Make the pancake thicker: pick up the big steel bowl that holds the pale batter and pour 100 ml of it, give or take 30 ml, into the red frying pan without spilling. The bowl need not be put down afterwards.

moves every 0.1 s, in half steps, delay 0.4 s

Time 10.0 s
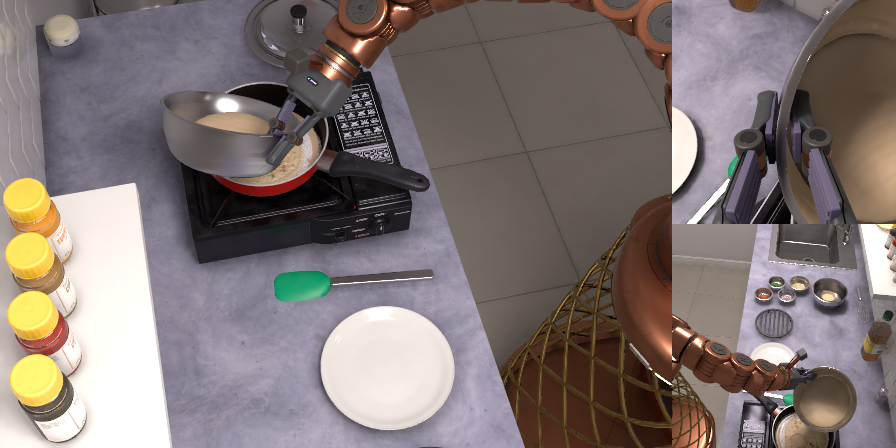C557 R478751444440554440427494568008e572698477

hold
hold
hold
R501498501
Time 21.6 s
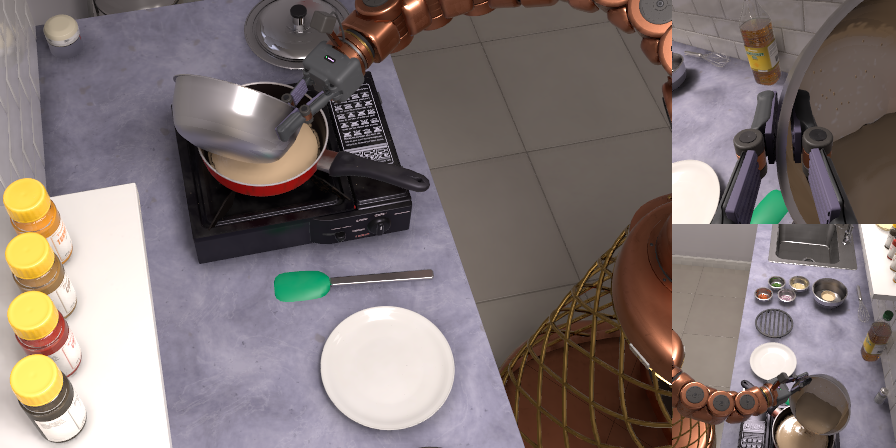C557 R481747451435517426426511567008e578717495

R503496503
R503496503499500504500
R503498503497500503500
R500498503497500503500
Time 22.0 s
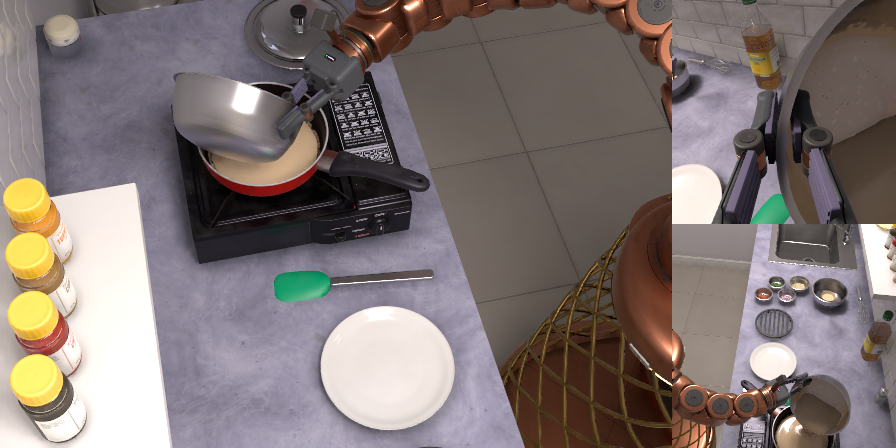C557 R481747452435514425426512566008e579718496

hold
R500498497504500501500
R499500490510500499500
R494504483520500494500
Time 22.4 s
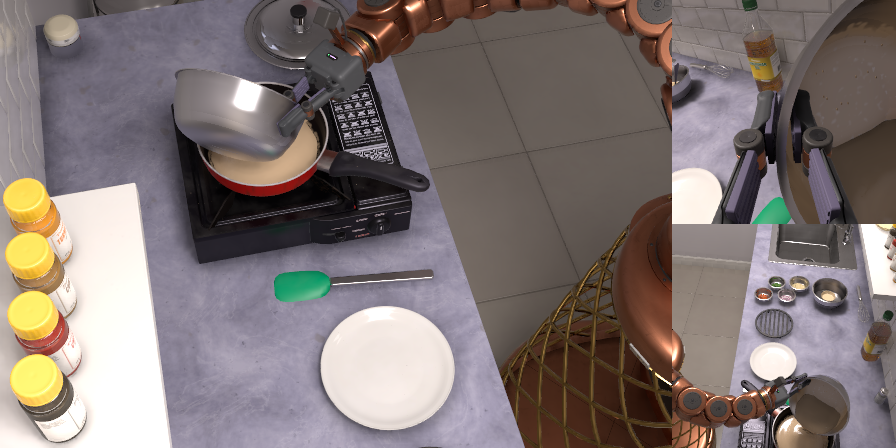C557 R481746453435511425426513566008e579720497

R491506477528500491500
R491508475535500490500
R491510475537500489500e481430448
R493512476537500489500
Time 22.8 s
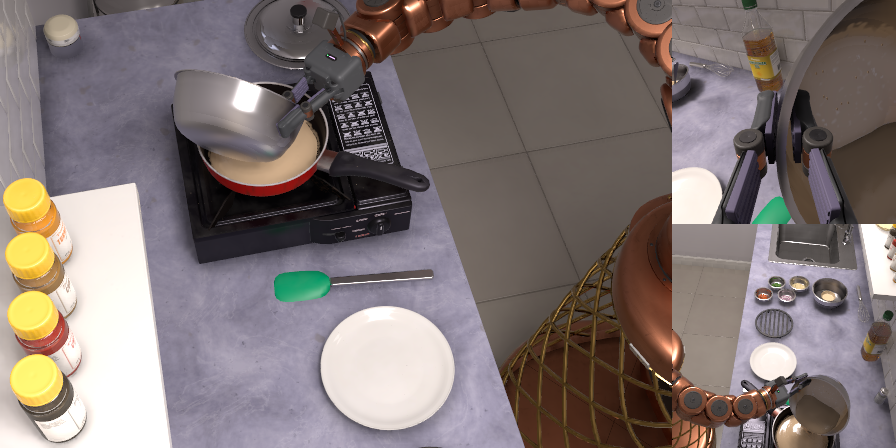C557 R481746452435513425426512566008e579719496

R493516479537500489500
R493512482535500490500
R494512486532500490500
R496510490525500494500
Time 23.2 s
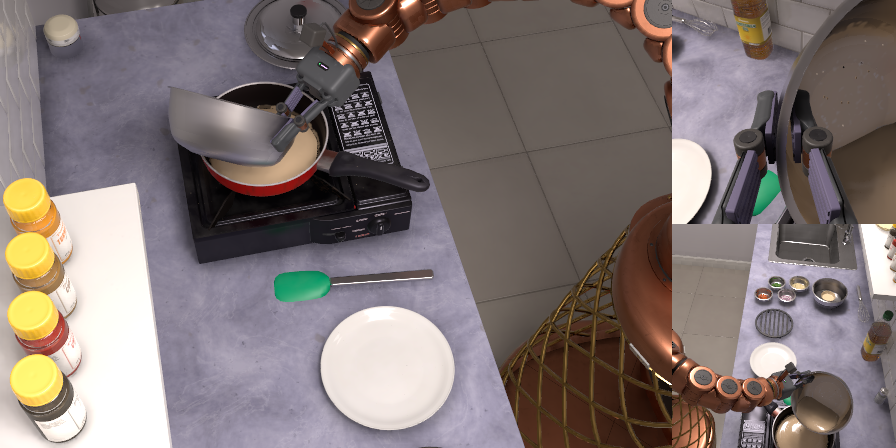C557 R479748447437535431427503568008e575706488

R499504493517500497500
R500500497
hold
hold
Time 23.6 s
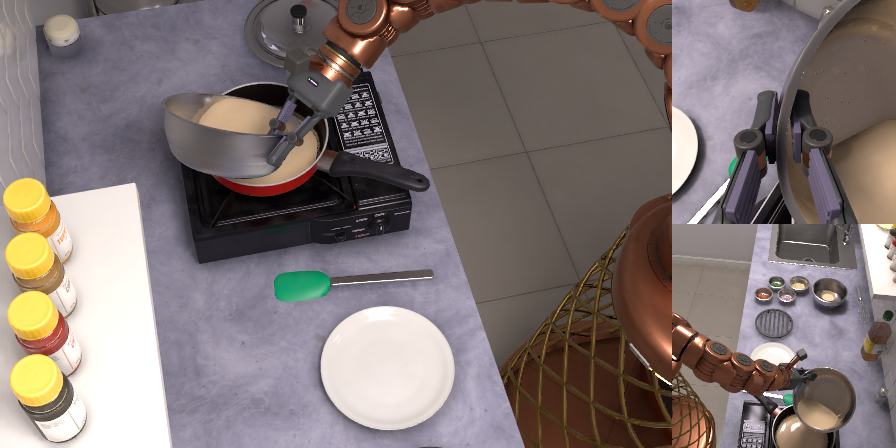C557 R478752443441557442427493568008e571697475

hold
hold
hold
R501498501503500500500
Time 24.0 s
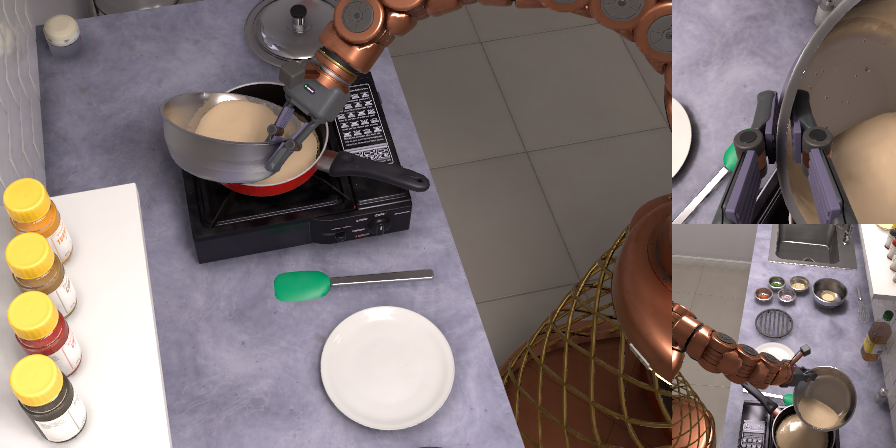C557 R478753442443562446427490567008e570695471

hold
hold
hold
R500498500
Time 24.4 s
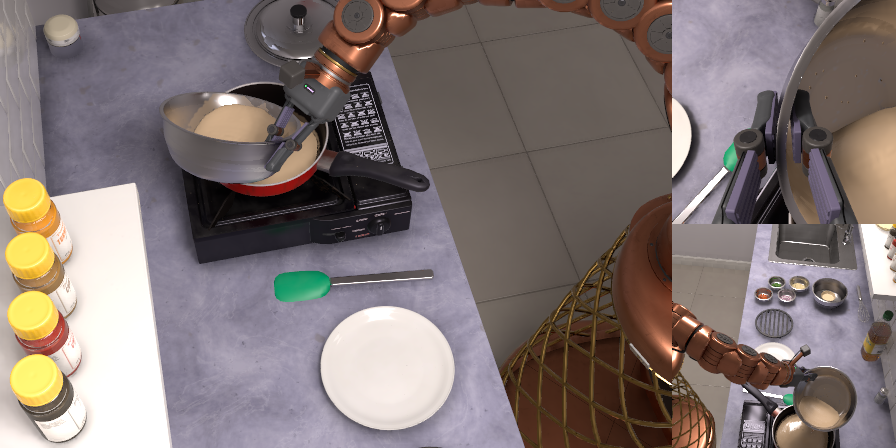C557 R478753442443562446427490567008e570695471

hold
hold
hold
hold
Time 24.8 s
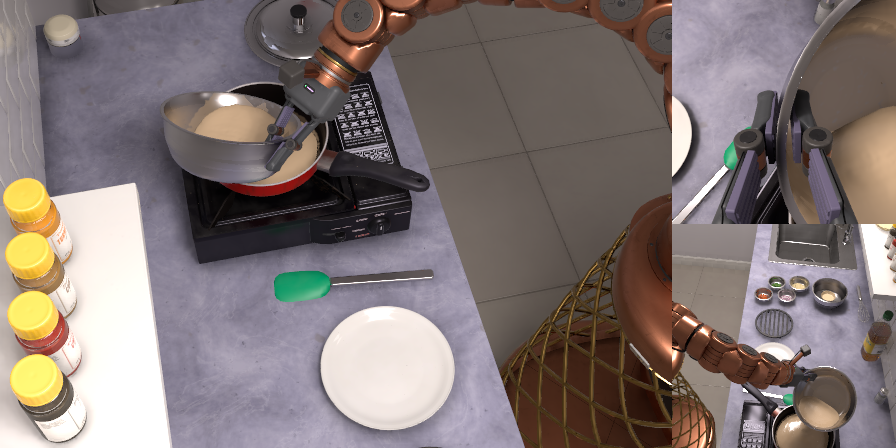C557 R478753442443562446426491567008e570695471

hold
hold
hold
hold
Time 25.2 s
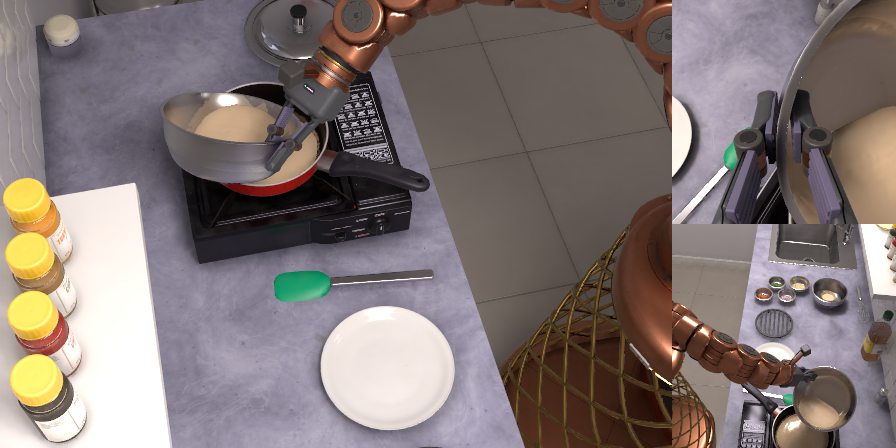C557 R478753442443562446426491567008e570695471

hold
hold
hold
hold
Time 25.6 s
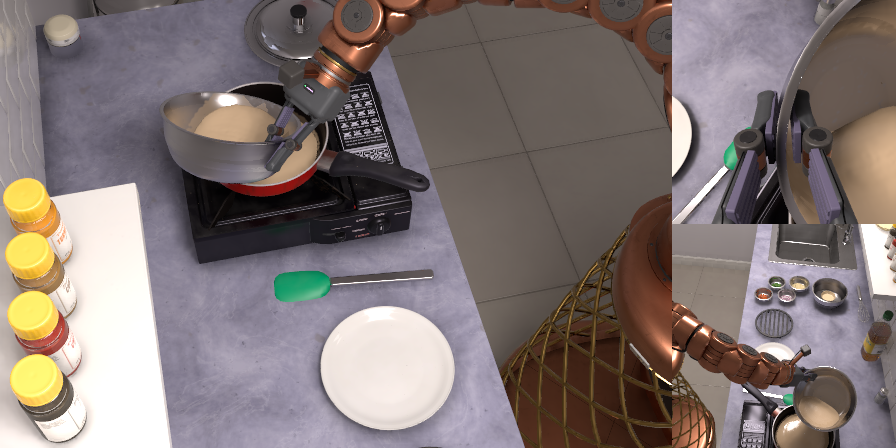C557 R478753442443562446426491567008e570695471

hold
R499500499504500501500
R499500496508500500500
R496504487514500497500
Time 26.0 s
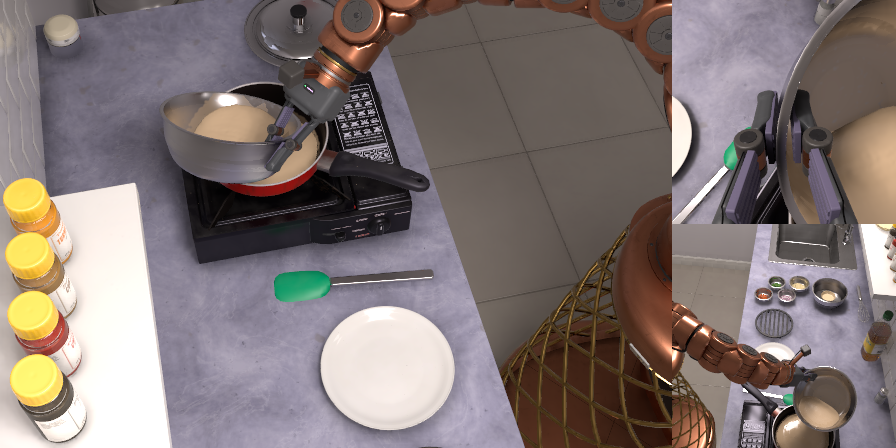C557 R478753442443562446426491567008e570695471

R493506479520500494500
R484510462527500493500
R480510446531498491500
R473512428534498491500
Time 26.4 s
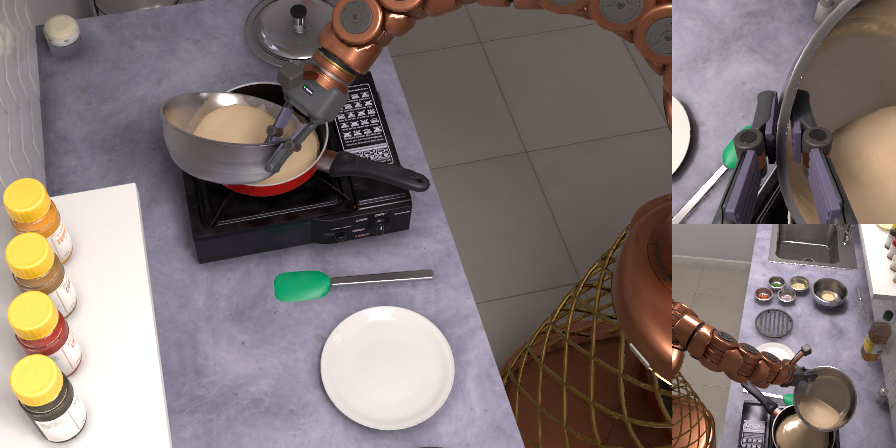C557 R477753442443564448426490567008e570694470

R470514417535498490500
R466512404534496491500
R464518400530496493500
R466522398521496496500
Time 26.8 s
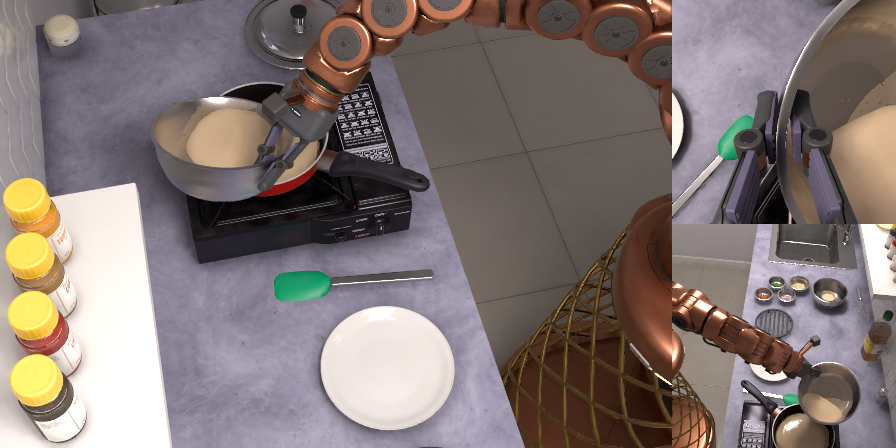C557 R474755434448575460425483564008e565692456

R469528404513496499500
R471548418506494503500
R477572432503494503500
R484588448500494503500
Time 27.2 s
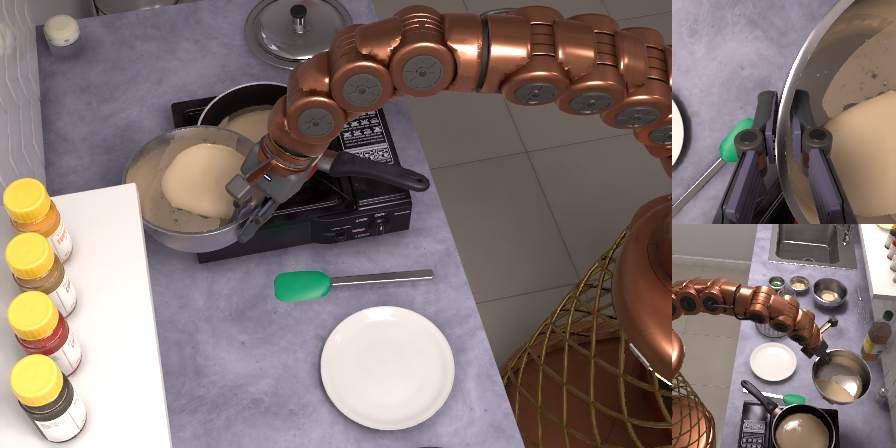C557 R468759415456587478422475557008e554697434

R489596460500496503500
R491602477500496503500
R494604486
R499594493
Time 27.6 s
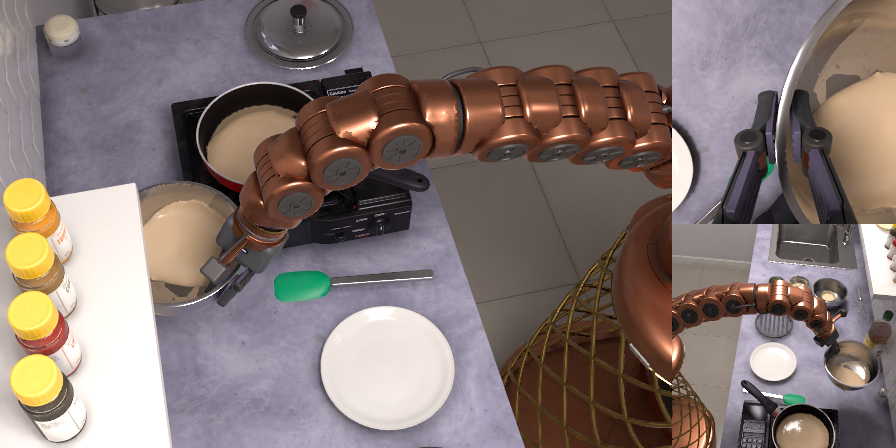C557 R462769397458589482420473553007e546709423

R501580496
R501562501
R500546503
R501530504
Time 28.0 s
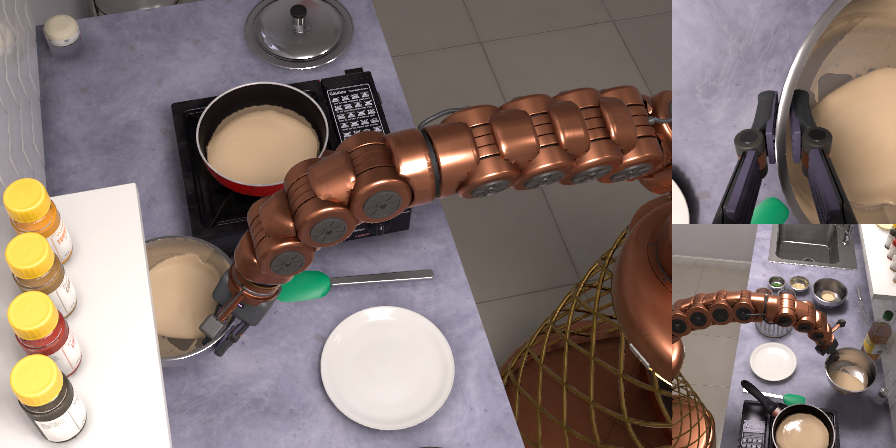C557 R460791390459589480418473550007e542720418

R500522503
R503514503
R503512503
hold
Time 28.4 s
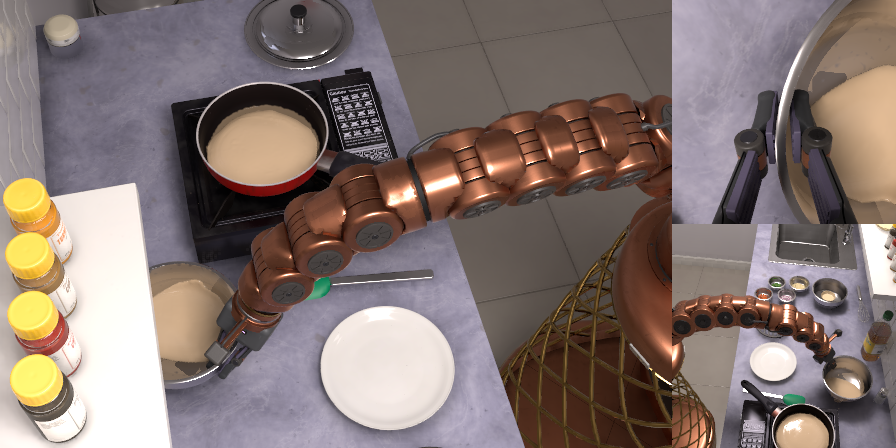C557 R459805389458589480418473550007e540727416

hold
R500500500
hold
hold
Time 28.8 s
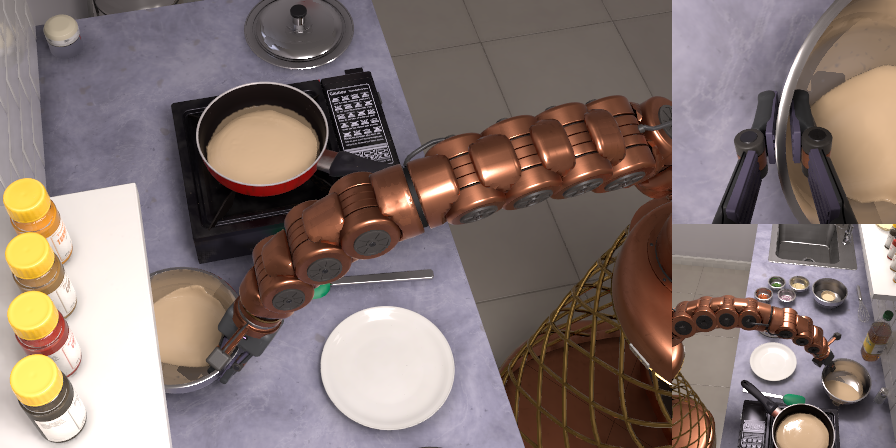C557 R460809389458589480418473551007e539729416

hold
hold
R500498500500500500527
R500500500
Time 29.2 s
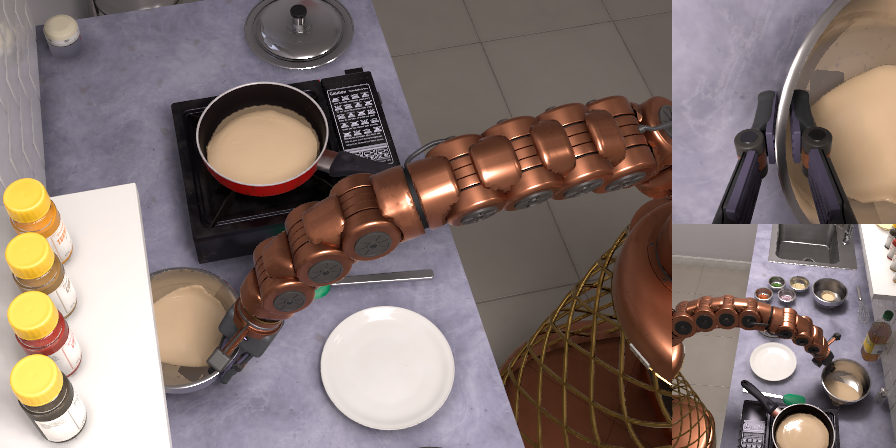C557 R460809389458589481418472551007e539729416

hold
hold
hold
hold
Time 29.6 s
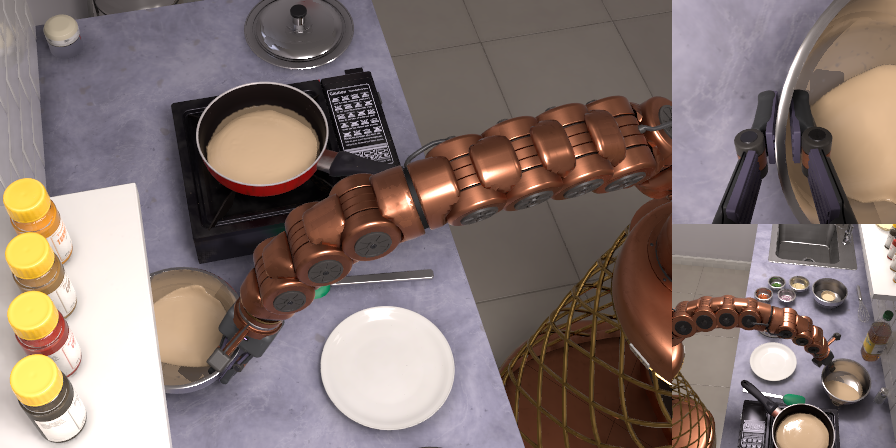C557 R460809389458589481418473551008e539729416

R500500500499500499504
R500494500
R503482500
R507462496
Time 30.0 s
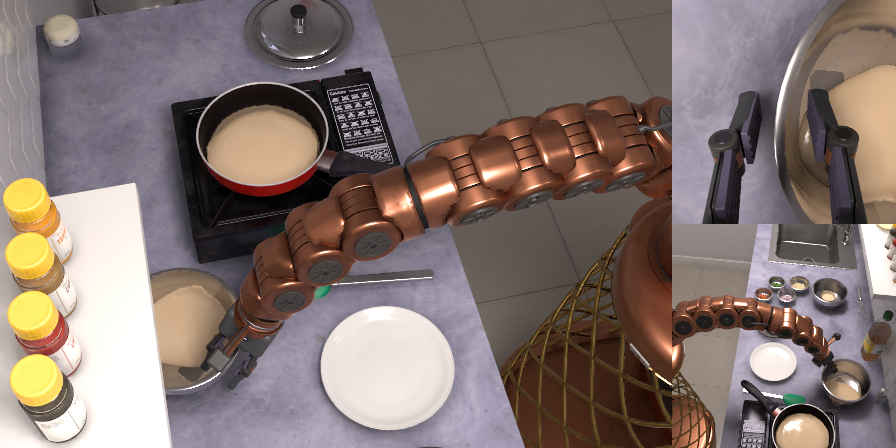C557 R460809389458589481418472551034e539729416

R510440493500500500510
R514420489
R520402486500500500516
R524402482
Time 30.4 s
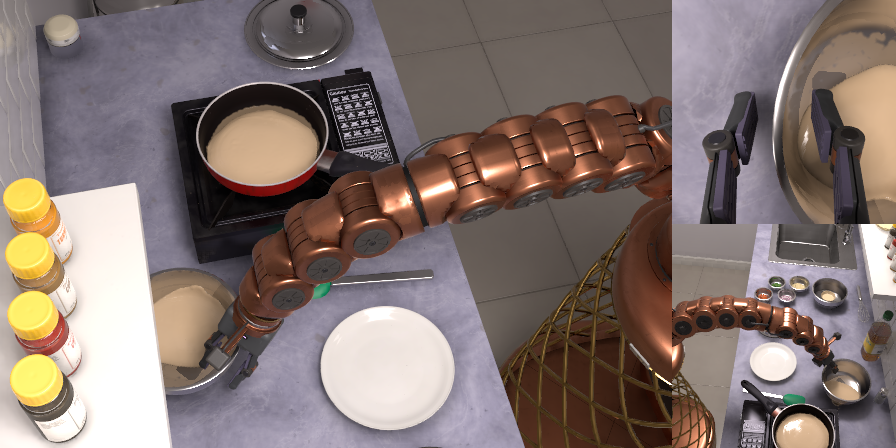C557 R460807389459589480418473551038e539728416

R524414482501500499514
R518436484
R514456491
R507476496
